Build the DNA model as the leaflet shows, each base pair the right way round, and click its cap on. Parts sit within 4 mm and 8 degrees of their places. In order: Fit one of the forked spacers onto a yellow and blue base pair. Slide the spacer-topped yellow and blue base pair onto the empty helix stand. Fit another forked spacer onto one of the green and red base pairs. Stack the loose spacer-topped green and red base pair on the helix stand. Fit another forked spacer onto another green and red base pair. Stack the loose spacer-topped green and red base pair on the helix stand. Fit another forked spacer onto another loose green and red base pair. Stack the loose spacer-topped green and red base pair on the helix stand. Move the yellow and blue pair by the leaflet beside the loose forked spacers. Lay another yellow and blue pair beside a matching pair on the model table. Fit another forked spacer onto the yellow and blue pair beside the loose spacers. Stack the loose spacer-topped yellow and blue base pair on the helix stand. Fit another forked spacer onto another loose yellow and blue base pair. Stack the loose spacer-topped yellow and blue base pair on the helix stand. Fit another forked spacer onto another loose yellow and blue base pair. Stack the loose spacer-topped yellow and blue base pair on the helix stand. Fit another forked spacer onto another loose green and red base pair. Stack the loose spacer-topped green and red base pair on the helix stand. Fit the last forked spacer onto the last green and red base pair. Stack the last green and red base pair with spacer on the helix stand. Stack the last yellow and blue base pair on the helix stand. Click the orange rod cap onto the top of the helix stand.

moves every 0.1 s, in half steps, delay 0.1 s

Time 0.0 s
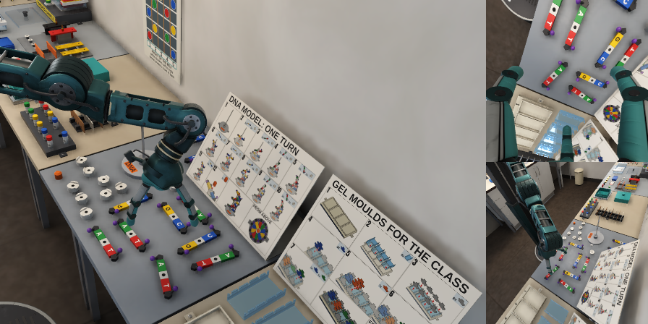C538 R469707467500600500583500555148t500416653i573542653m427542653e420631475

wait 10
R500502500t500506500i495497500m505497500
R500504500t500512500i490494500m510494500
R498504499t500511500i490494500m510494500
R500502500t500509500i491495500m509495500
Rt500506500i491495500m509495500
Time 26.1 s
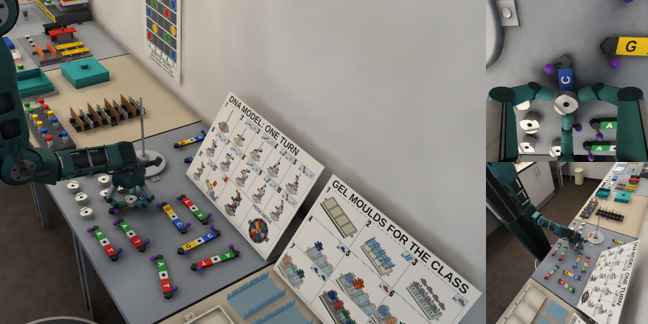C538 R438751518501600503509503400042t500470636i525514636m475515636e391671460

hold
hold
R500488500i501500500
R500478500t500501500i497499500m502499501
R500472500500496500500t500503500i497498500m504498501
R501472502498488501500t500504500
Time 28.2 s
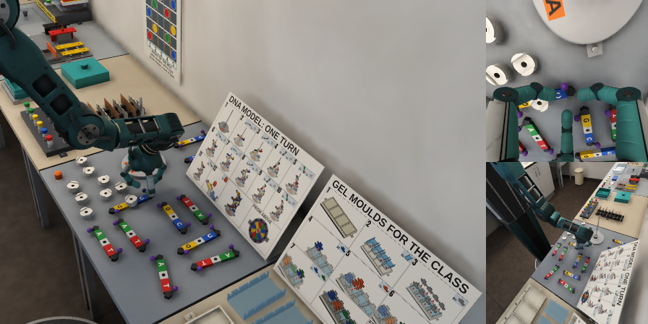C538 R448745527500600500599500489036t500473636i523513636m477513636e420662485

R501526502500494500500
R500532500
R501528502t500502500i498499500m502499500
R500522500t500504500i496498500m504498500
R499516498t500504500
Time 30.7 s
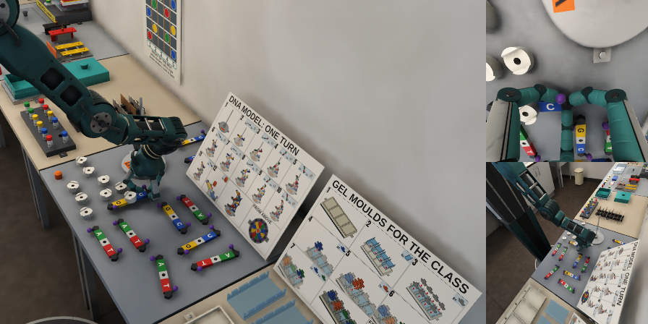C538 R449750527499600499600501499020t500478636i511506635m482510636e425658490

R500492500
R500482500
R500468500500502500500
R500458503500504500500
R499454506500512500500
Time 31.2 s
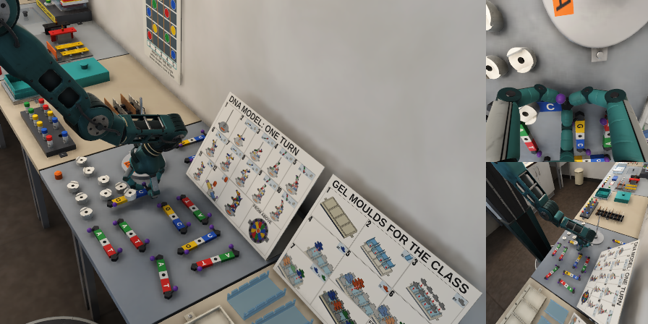C538 R449747528499600499600501498020t500478636i511506635m482510636e423660488

R499456508500520500500
R500452513500528500500
R500444518500536500500t500504498i497498498m505497498
R498432523500546500500t500505497i496497497m505497497
R499424524500552500500i496497497m506497497
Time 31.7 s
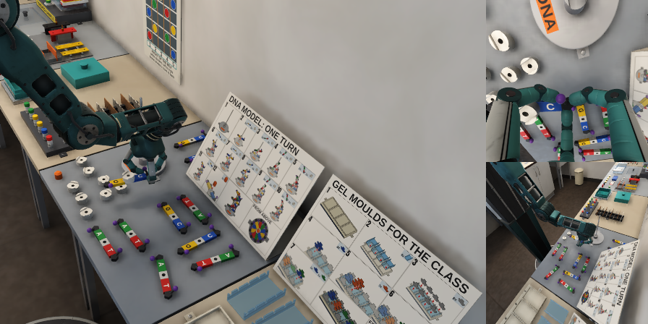C538 R449734530499600499598501478020t500479636i511506635m483510636e418663484

R499420524500554500500i496497497
R499420527501554502500i496497497
R497420528501554502500i496497497
R499420527500554503500
R499420527498556501500
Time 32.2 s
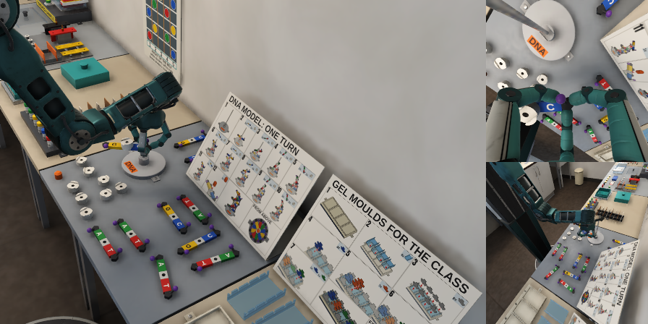C538 R449714537499600500577501436019t500479636i511506635m483510636e415665481

R499422527500556500500
R499426527500556500500
R497430528500554500500
R499438530500554500500
R502448530500552500500
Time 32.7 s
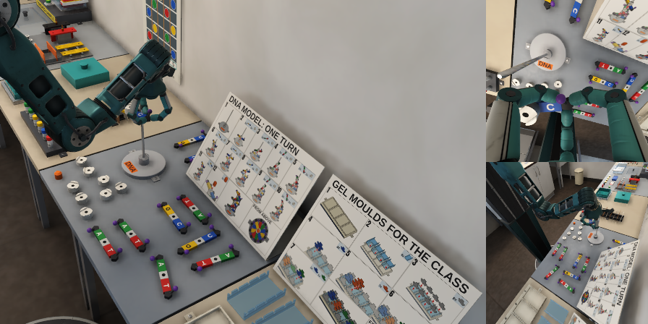C538 R449694544499600501537501407019t500479636i511506635m483510636e415664484

R503464529500546500500
R502478527501538502500
R502492522500530500500i497497498m505497497
R502502514500520500500t500503498i498498499m504498498
R501512507500510500500i498498499
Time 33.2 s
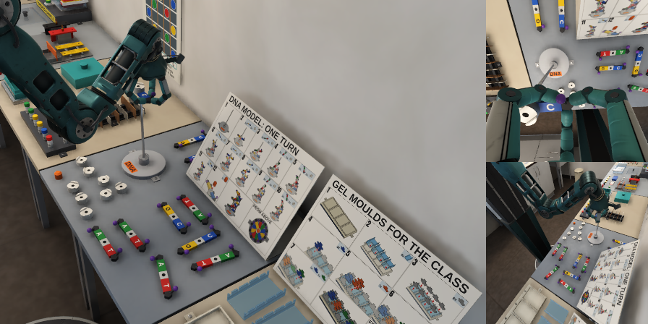C538 R449685551499600501500501400019t500479636i511506636m483510636e415663489

R500516503500504500500i498498499
Ri498498499
hold
R500500500
hold
hold
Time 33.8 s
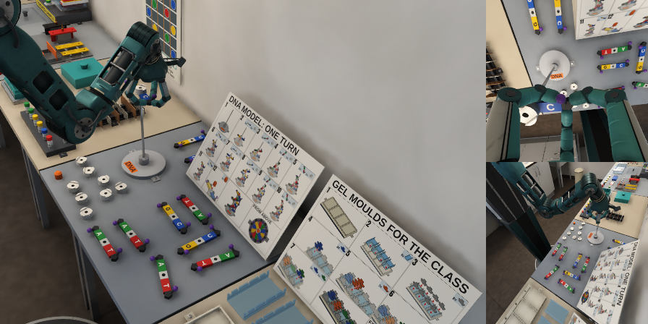C538 R449688552499600501495501400019t500479636i511506636m483510636e414663489

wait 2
R499504498
R500508497
R500510497
R499510498
R499510498
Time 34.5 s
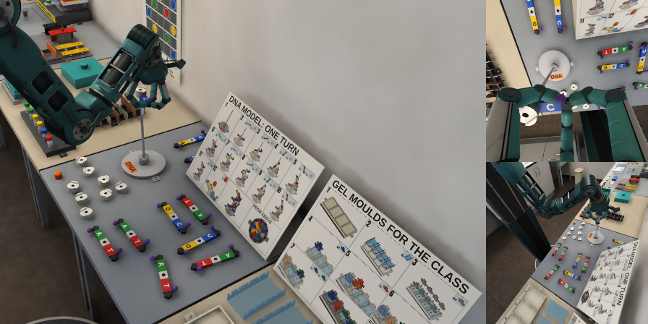C538 R449689552499600501495501400019t500479636i511506636m483510636e413663488

R500510500
R500508500
R500506500
hold
hold
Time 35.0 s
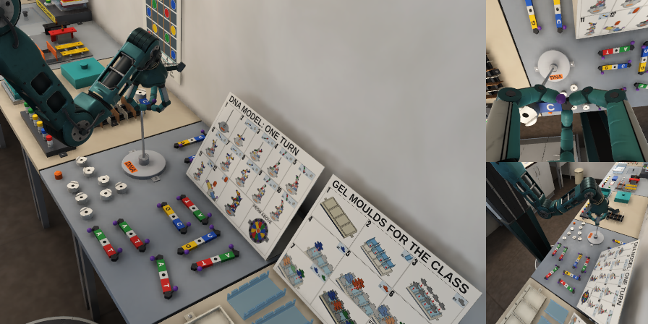C538 R449692552499600501495501400019t500479636i511506636m483510636e413664487

hold
R500506500
R500512500
R500516500
R500518500
R500528500
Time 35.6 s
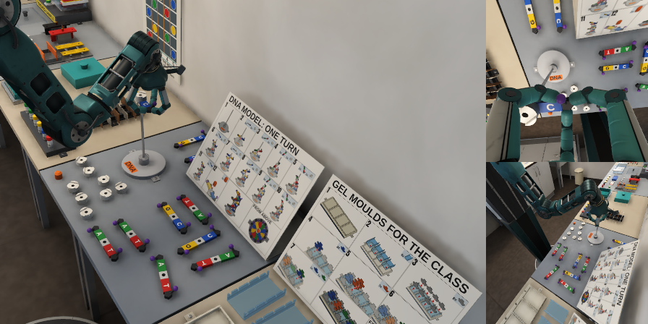C538 R449694552499600501495501400019t500479636i511506636m483510636e412664487

R500540500
R500556500
R500570500i498497498m504499498
R500576500
R500578500500498500500t500504498i497497498m505498498
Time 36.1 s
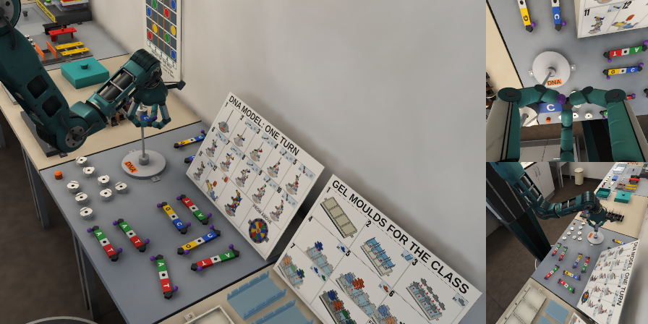C538 R449708552499600501495501400019t500479636i511506636m483510636e410666484

R500576500t500504497i497497497m506498497
R500578500t500505497i496496497m506497497
R500576500i496496497m506497497
R500576500502498499500i496496497m506497497
R500576500i496496497m506497497
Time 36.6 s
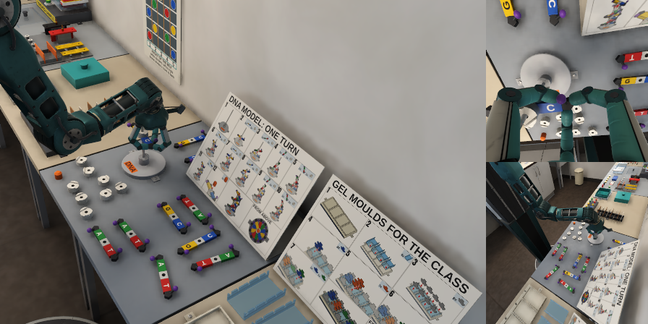C538 R449728552499600500496500400019t500479635i511506636m483510636e409666482

R500574500
R500560500
R501542502500498500500
R500526500
R500514500t500503499i497498498m504499498
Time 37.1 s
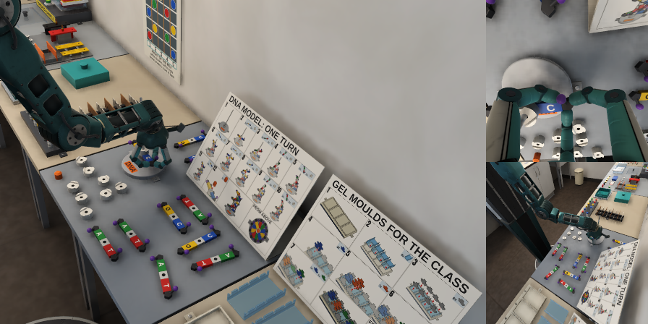C538 R449744552499600500497500400019t500479635i511506636m483510636e411665485

R500506500t500501499i499499499m501499499
Rt500499500i501500500m499500500
Rt500498500i501501500m499501500
Rt500498500i502501500m498501500
Rt500498500i502501500m498501500
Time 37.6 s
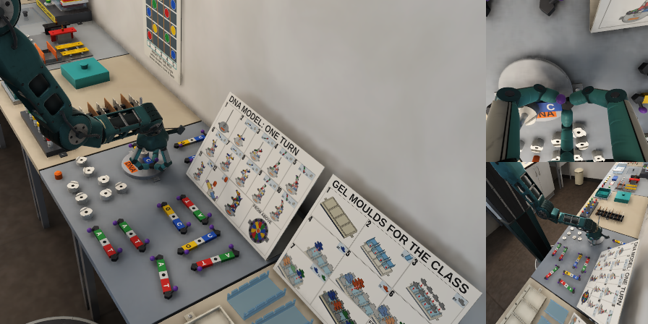C538 R449745552499600500498500400022t500478636i512507636m481511636e411665485

Rt500494501i506504500m495503500
Rt500491500i513508500m492505500
Rt500494500m494503500
Rt500498500
hold
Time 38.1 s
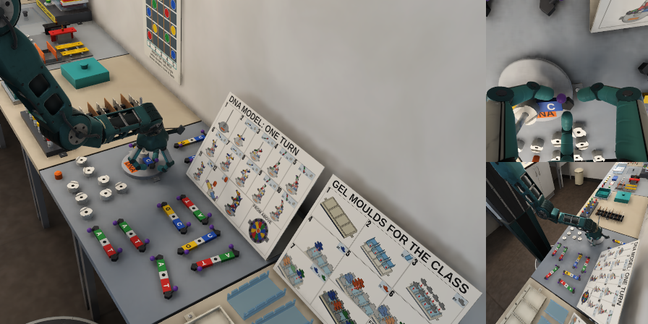C538 R449745552499600500498500400042t500469636i524514636m474515636e411665485

hold
R500488500t500499500i502501500m499501500
R500476500
R502466499
R503466495
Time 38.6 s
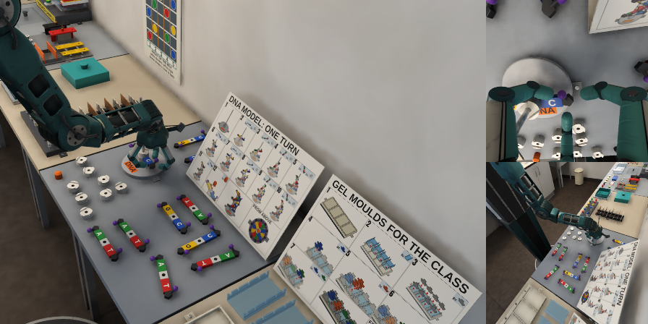C538 R449742552499600501498500400046t500469636i527516636m473516636e411665485

R511474483
R520486471
R516492466500494500500
R500494466500486500500
R475494464500474500500
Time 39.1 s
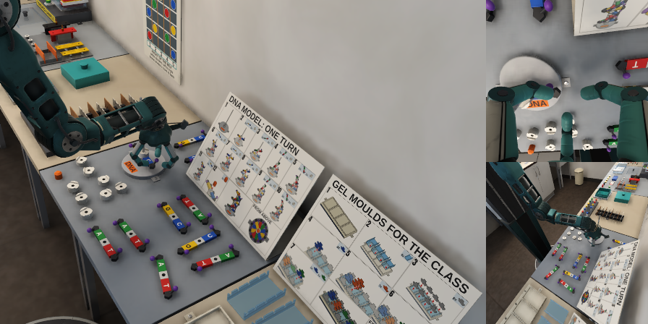C538 R452737546499600501500501400046t500469636i527516636m473516636e410666481

R452494462500464500500
R430500460500452500500
R415506461499442498500
R410510471499438498500
R412512488498436501500
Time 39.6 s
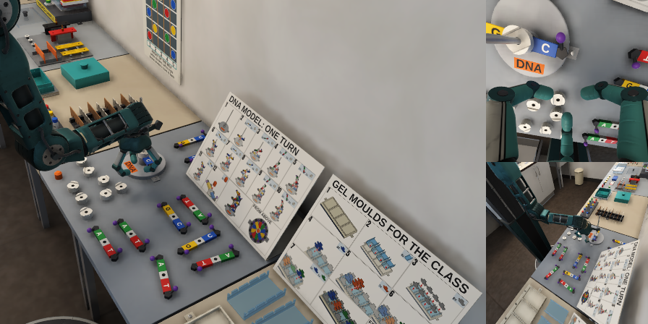C538 R437736537500600500539500408046t500469636i527516636m473516636e402669471

R414514507498436501500
R417516520498436501500
R419516531498436501500
R423516539501436502500
R427514543501440502500
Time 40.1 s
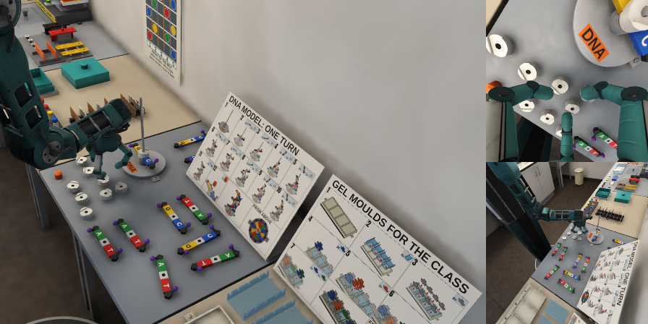C538 R415740540501600499583499445046t500469636i527516636m473516636e399670472

R432512541500444503500
R444510533498454501500
R461510525501466502500
R476512515501480502500
R490514506
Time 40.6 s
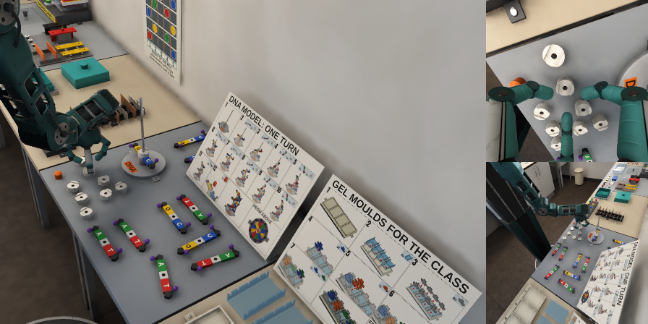C538 R400744549500600500599500483046t500469636i527516636m473516636e399667484

R497510503500498500500
hold
hold
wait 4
R502502499500504500500
R502506499500506500500
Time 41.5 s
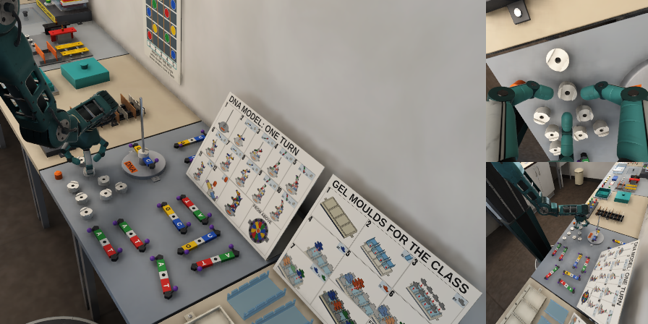C538 R400745549500600500599500485046t500469636i527516636m473516636e400666486

R502516499500506500500
R502526499500504500500
R500528500
R500524500t500502500i498499500m502499500
R500518500t500504500i496498500m504498500
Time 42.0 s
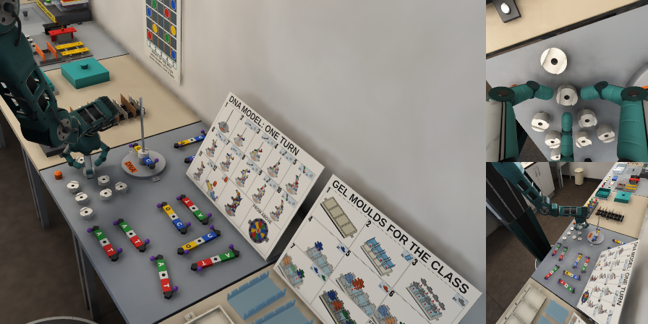C538 R400750549500600500598500481046t500469636i527516636m473516636e400666487

R501514502
R500508500t500505500i496498500m504498500
Rt500504500i496498500m504498500
Ri496498500m504498500
Rt500503500i496498500m504498500
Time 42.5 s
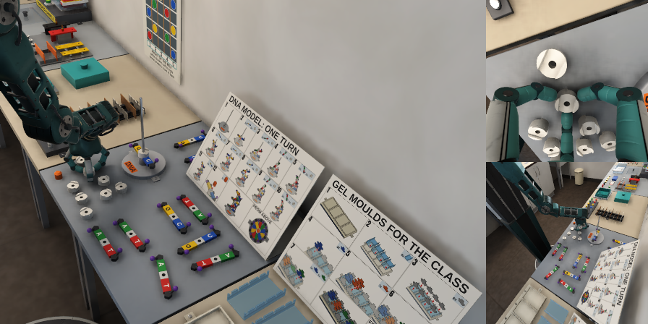C538 R400753549500600500598500481035t500475636i522513636m478513636e401665489

Rt500503500i496498500m504498500
Rt500499500i499500500m501500500
Rt500500499i497499498m503498498
Rt500502497i495497496m505497496
R500498500t500505497i493496496m507496496
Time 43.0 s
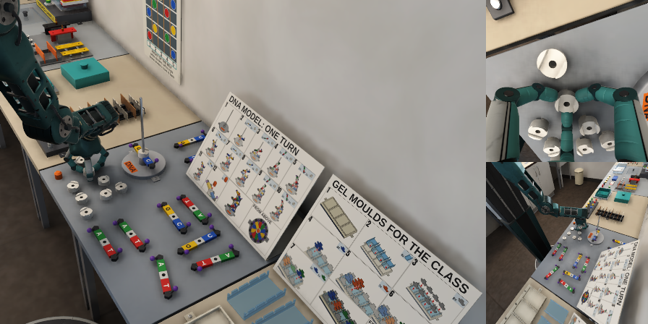C538 R400753549500600500598500481030t500476636i520511636m480511636e400665489

R500488500t500504498
R500474500
R503464497500502500500
R506460492500506500500
R515472477500516500500
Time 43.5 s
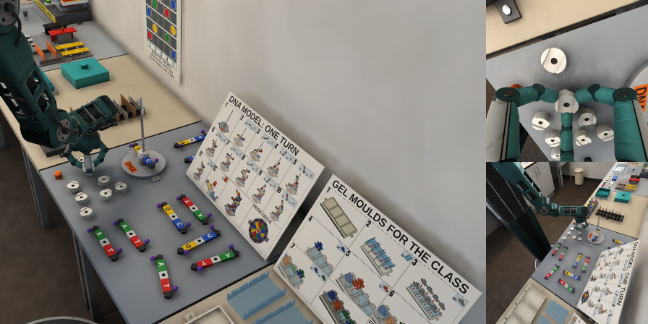C538 R400747549500600500598500480028t500477635i519511636m481511636e400666486

R525486464500526500500
R539496447500538500500
R550500432500548500500
R558502417500558500500
R565502409500564500500
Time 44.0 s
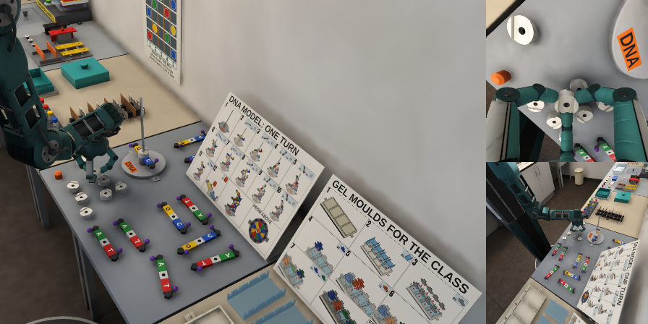C538 R409744536500600500587500451028t500477635i519511636m481511636e397670472

R565502406499566498500
R566502408499566498500
R566502408499566498500
R566502408499566498500
R566502408499566498500
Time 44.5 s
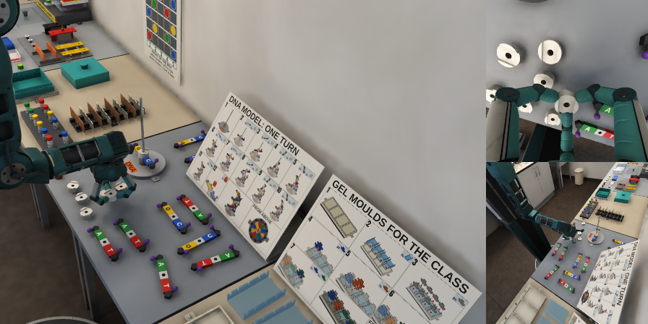C538 R426745512499600501545501411028t500477635i519511636m481511636e387670456

R569502408499566498500
R568502407499566498500
R568504407496566498500
R568504407496566498500
R569502408497566500500
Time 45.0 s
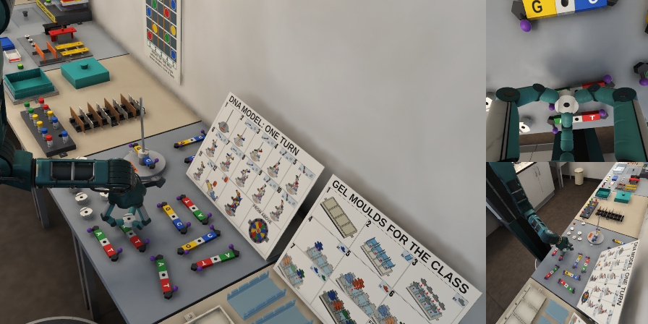C538 R444745489499600501487501401028t500477635i519511636m481511636e379670457

R568502407499566498500
R568502407499566498500
R566502408497564500500
R567502412497562500500
R558502423497554500500
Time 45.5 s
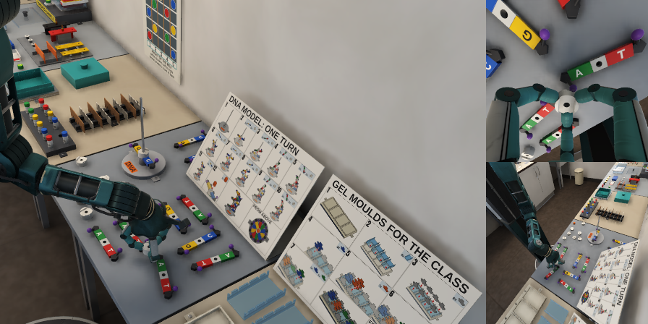C538 R460745465499600501435500424028t500477635i519511636m481511636e385670461

R547500437497544500500
R532500457497530500500
R521500475499518498500
R508500488t500502499i495496497m506495496
R502500496499502498500
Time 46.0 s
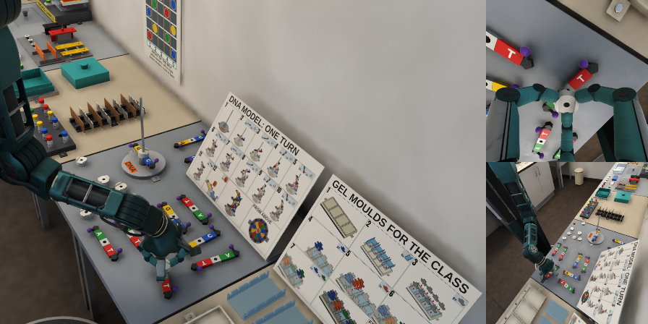C538 R470746453500600501415500447028t500477635i519511636m481511636e393671460

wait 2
Ri495496497m506495496
Rm506495496
Rm506495496
Ri495496496m505495496
Ri495496496m505495496
Ri495496497m505495497
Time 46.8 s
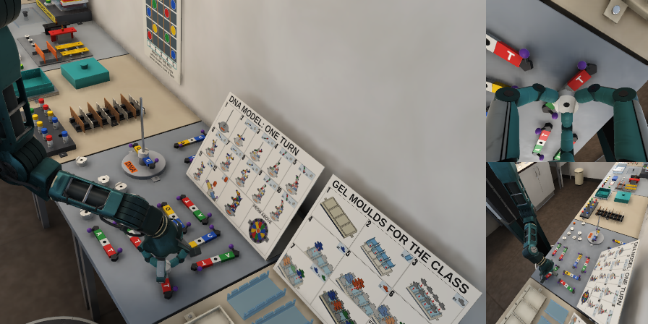C538 R470746453500600500415500447028t500477635i519511635m481511635e393671460

Rt500504499i493495496m507494496
R498506501498502501500t500509496i488492492m512491491
R500512503498504501500t500511494i485490489m516489488
R500518503i484490489m516489488
R500520500i484490489m516489488
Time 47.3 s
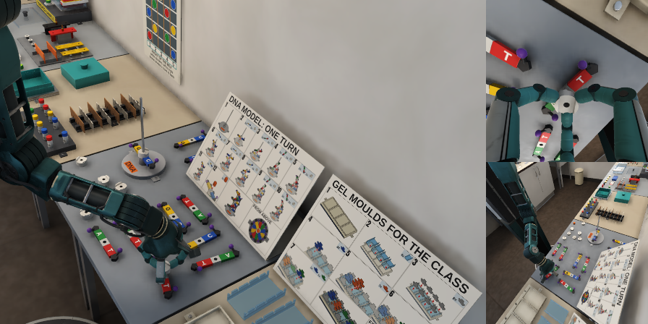C538 R470747453500600499414499449028t500477636i519511635m481511635e393671460

R500518500i484490488m516489488
R502514499i484490488m516489488
R500510500i484490488m516489488
R500506500t500508496i488492492m512492492
Rt500503499i495497498m505497498
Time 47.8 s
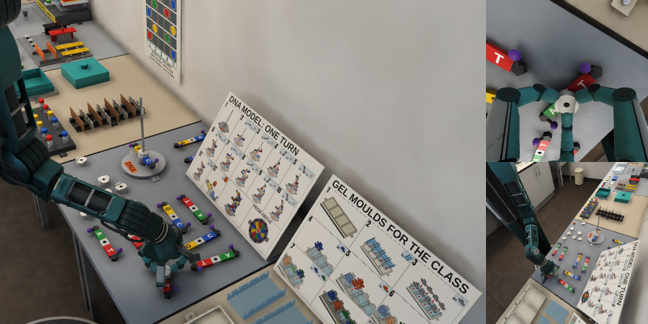C538 R470751453500600499414499449028t500477636i519511635m481511635e395671460

Rt500499500i501500500m500500501
Rt500498500m499501500
Rt500498500i502501500m499501499
Rt500498500i502501500m498501499
Rt500495500i505503500m495503500
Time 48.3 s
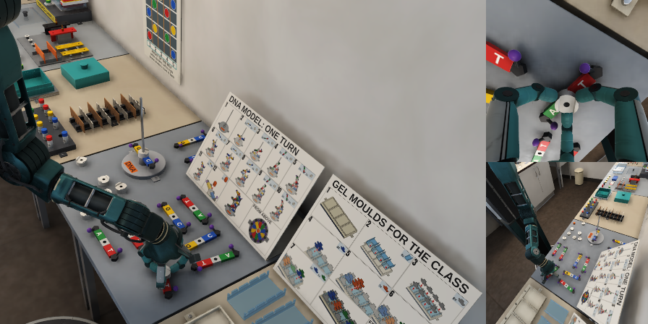C538 R470751453500600499414500449032t500475636i521512636m479512636e395671460

Rt500494500i506503500m494504500
hold
Rm497502500
Rm499501501
Rt500500501
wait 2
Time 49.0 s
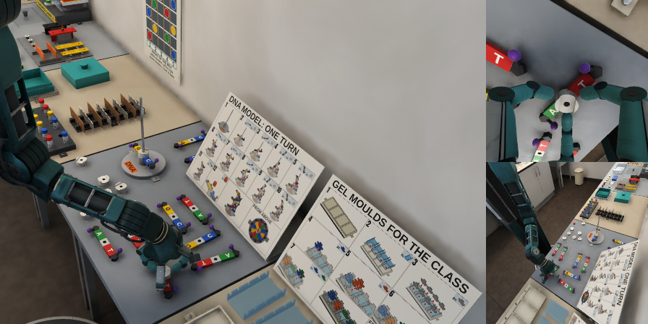C538 R470751453500600499414500449046t500469637i527515636m473516637e395671460

R500490500
R500478500t500504500i498499501m503498500
R500472497500496500500t500502499i499499500m502499499
R502474493500490500500t500504498i496498498m505497498
R507482484500478500500t500499500i499500500m501500500
R512492474501466502500t500501500i497499499m502499499
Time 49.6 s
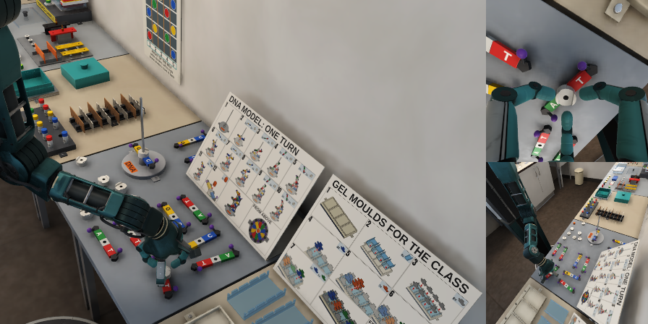C538 R470747452500600499416500446040t500472636i525514636m475514636e394671460

R516498466501452502500t500501501i499500501m500500501
R518500459500444500500t500501500i498499500m502499500
R518498459500444500500i500500501m500500501
R516498463500448500500
R512502471500460500500
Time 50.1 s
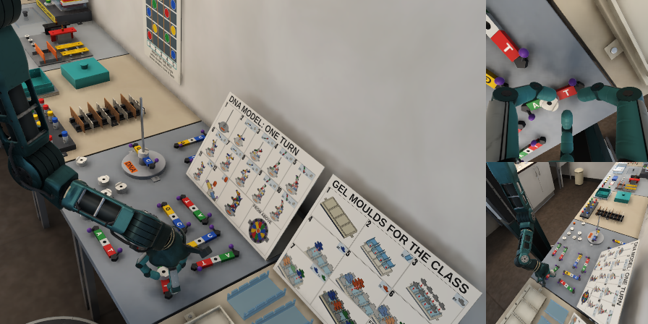C538 R474745444500600500444500417037t500473636i523513636m477513636e405669455

R507510481500474500500
R502520490501486502500
R500526497
R500528500
R500528500t500502500i498499500m502499500
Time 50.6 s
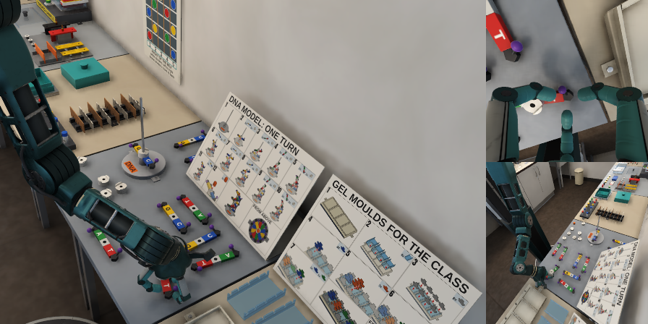C538 R476749439500600501464500407037t500473636i523513636m477513636e414667450

R500522500t500505500i496497500m504498500
R501516502m504497500
Rt500504501i496497500m504497500
Rt500503501i496497500m504497500
R500500500t500503500i496497500m504497500
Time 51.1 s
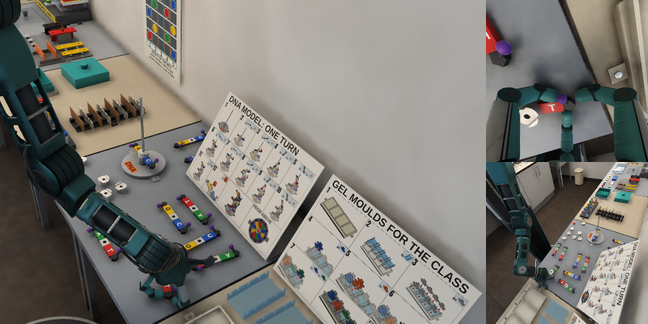C538 R476754439500600500464500407028t500478636i519511637m481511637e416666449

Rt500498500i496497500m500500499
Ri496497500m499500500
Ri496497500
Ri495497500
Ri495497500
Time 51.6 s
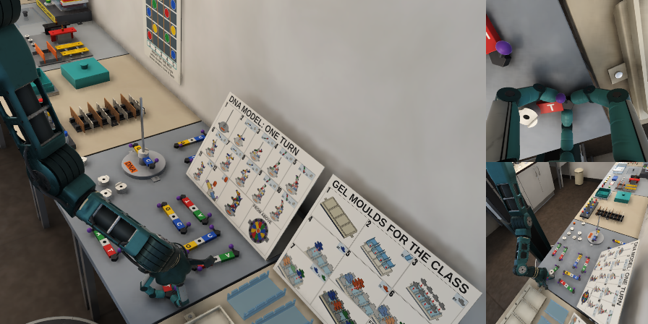C538 R476754439500600500464500407023t500477637i513508637m482511637e416666449

Rt500503499i499499499m502499499
Rt500505498i498499497m505497497
Rt500507496i496497495m508495495
R500498500t500506497
R499492498500498500500i495497496m506496496
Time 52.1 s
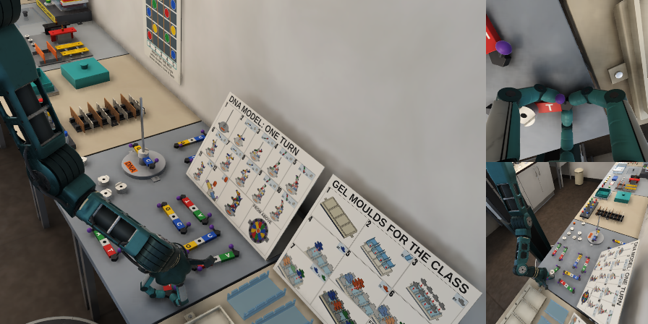C538 R476754439500600500464500407019t500478636i511506636m483510636e416666449

R499486498
R499484498501496502500
R499484498
R500488497
hold
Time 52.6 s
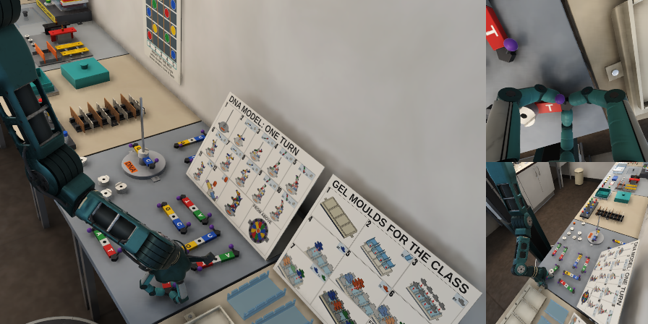C538 R475751439499600501466501406019t500479636i511506636m483510636e416667449

hold
hold
R500490500502500499500
R500480500
R500468503
R499462508500498500500
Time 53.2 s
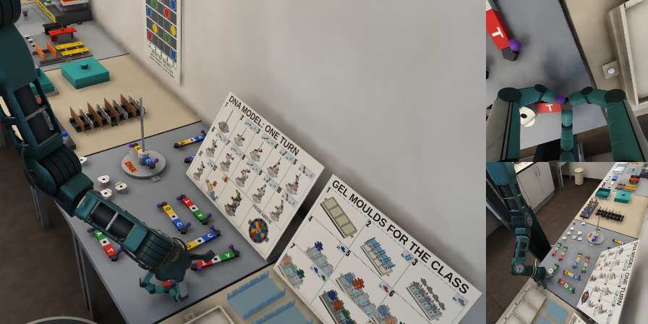C538 R475748439500600501466501406019t500479636i511506636m483510636e414667449

R495462522500494500500
R494466536500492500500
R489466556501488502500
R489460571501484502500
R487454587500480500500
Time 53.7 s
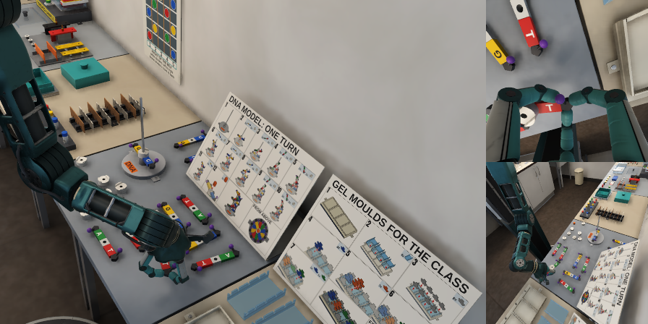C538 R474739446500600501471501404019t500479636i511506636m483510636e409669453

R484448597500478500500
R482446603500478500500
R481446605501478502500
R482446603503476500500
R482444603503476500500
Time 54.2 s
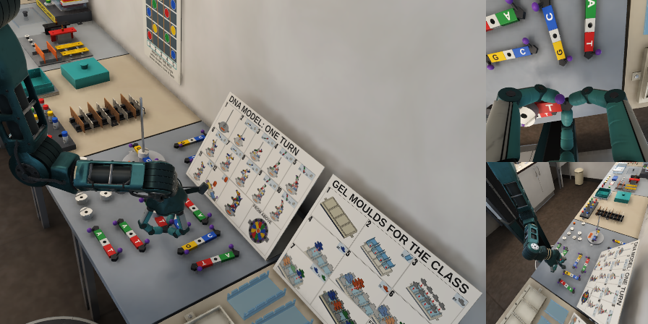C538 R470726471499600500490500401019t500479636i511506636m483510636e403670459

R484444602501478502500
R484444605501478502500
R484444605503476500500
R484444605503476500500
R485444604501476502500
